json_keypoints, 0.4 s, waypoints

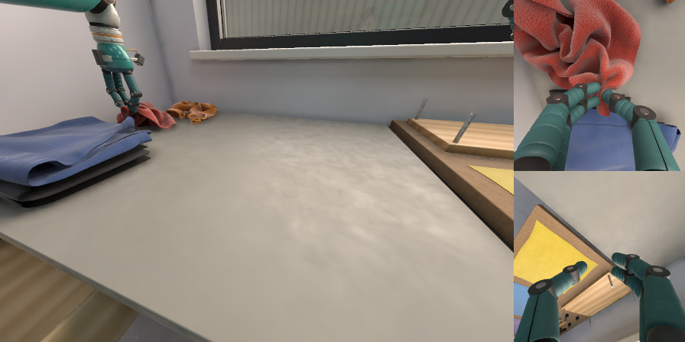R 433 -193 1014, 24 -4 -97, 70 70 14, 35, tips 0 -26 145, 12 26 147, -12 25 147. L 602 508 879, 0 7 -100, -13 -99 -7, 1, tips 0 11 146, 12 -7 146, -12 -7 147. Base. Head 14 32. Camera 189 22 978, 83 21 -52, 25 -97 0
{"right": {"points": [403.6, -187.8, 1130.4, 413.5, -211.9, 1010.1, 451.7, -173.6, 1018.0], "thumb": [0.0, -26.5, 145.5], "index": [11.5, 25.6, 146.7], "middle": [-11.5, 25.1, 146.6]}, "left": {"points": [602.1, 499.5, 998.6, 600.7, 497.7, 878.2, 603.5, 518.3, 879.7], "thumb": [0.0, 11.4, 146.3], "index": [11.5, -6.6, 146.4], "middle": [-11.5, -6.6, 146.8]}, "base": [0.0, 0.0, 0.000], "head": [0.250, 0.550]}

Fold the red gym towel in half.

{"right": {"points": [403.6, -187.5, 1130.1, 413.5, -211.5, 1009.8, 451.6, -173.4, 1017.7], "thumb": [0.0, -26.2, 145.4], "index": [11.5, 25.3, 146.6], "middle": [-11.5, 25.4, 146.5]}, "left": {"points": [609.9, 476.1, 1048.5, 610.2, 475.2, 928.0, 614.6, 494.7, 929.6], "thumb": [0.0, -22.2, 124.9], "index": [11.5, 18.0, 132.9], "middle": [-11.5, 18.7, 132.4]}, "base": [0.1, 0.0, 0.000], "head": [0.252, 0.549]}
